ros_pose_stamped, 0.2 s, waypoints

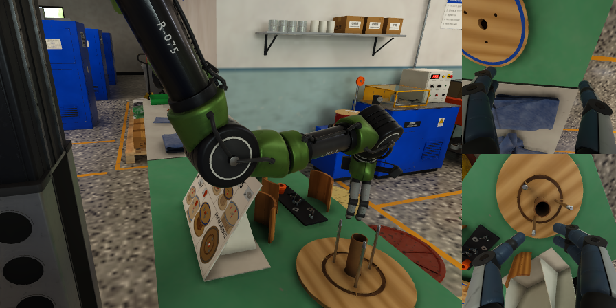R 605 -109 1001, -3 -1 -100, -55 -83 3, 44, tips 0 -31 146, 12 30 147, -12 31 147. L 341 703 1042, 0 0 -100, -100 0 0, 126, tips 0 75 145, 12 -74 147, -12 -74 147. Base. Camera 121 -625 1385, 27 89 -36, 96 -29 1
right_pose: {position: {x: 0.6052, y: -0.1090, z: 1.0012}, orientation: {x: 0.957, y: -0.289, z: -0.013, w: 0.011}}
right_gripper: {position: 0.0444}
right_thumb: {thumb_x: 0.0000, thumb_y: -0.0311, thumb_z: 0.1457}
right_index: {index_x: 0.0115, index_y: 0.0303, index_z: 0.1466}
right_middle: {middle_x: -0.0115, middle_y: 0.0305, middle_z: 0.1466}
left_pose: {position: {x: 0.3411, y: 0.7032, z: 1.0424}, orientation: {x: 0.707, y: -0.707, z: 0.000, w: 0.001}}
left_gripper: {position: 0.1261}
left_thumb: {thumb_x: 0.0000, thumb_y: 0.0752, thumb_z: 0.1454}
left_index: {index_x: 0.0115, index_y: -0.0741, index_z: 0.1465}
left_middle: {middle_x: -0.0115, middle_y: -0.0741, middle_z: 0.1465}
base: {forward: 0.0000, left: 0.0000, turn_left: 0.000}

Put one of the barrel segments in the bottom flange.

right_pose: {position: {x: 0.5932, y: -0.0866, z: 1.0112}, orientation: {x: 1.000, y: -0.014, z: -0.020, w: 0.001}}
right_gripper: {position: 0.0449}
right_thumb: {thumb_x: 0.0000, thumb_y: -0.0310, thumb_z: 0.1458}
right_index: {index_x: 0.0115, index_y: 0.0300, index_z: 0.1465}
right_middle: {middle_x: -0.0115, middle_y: 0.0302, middle_z: 0.1465}
left_pose: {position: {x: 0.3416, y: 0.7032, z: 1.0422}, orientation: {x: 0.707, y: -0.707, z: -0.001, w: 0.001}}
base: {forward: -0.0001, left: 0.0000, turn_left: 0.000}
